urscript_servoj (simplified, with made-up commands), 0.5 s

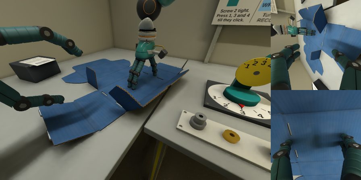R joints 104 81 -123 108 -84 49 131, 409 -366 836, 0 0 -100, 0 100 0, 126, tips 0 -75 146, 12 74 146, -12 74 146. L joints 52 31 -41 115 -115 61 170, 404 -97 950, 13 -81 -58, -9 57 -82, 88, tips 0 53 145, 12 -52 147, -12 -52 147. Torso joints 473. Base. Head -46 35. Camera 168 -63 1043, 57 -59 -57, -72 -70 0
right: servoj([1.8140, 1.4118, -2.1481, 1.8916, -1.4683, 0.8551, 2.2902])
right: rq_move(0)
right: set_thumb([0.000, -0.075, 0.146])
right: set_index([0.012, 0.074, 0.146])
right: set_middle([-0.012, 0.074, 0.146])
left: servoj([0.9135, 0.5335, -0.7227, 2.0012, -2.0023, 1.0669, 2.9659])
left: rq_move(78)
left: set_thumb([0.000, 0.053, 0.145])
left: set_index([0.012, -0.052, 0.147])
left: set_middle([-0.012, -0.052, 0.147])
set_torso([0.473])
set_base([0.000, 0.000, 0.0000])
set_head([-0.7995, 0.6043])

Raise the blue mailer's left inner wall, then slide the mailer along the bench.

right: servoj([1.7889, 1.3913, -2.1569, 1.8825, -1.4754, 0.8349, 2.2909])
right: rq_move(17)
right: set_thumb([0.000, -0.063, 0.149])
right: set_index([0.012, 0.072, 0.148])
right: set_middle([-0.012, 0.069, 0.148])
left: servoj([0.7405, 0.6545, -0.6751, 2.0083, -1.9048, 0.9963, 2.7493])
left: set_thumb([0.000, 0.052, 0.146])
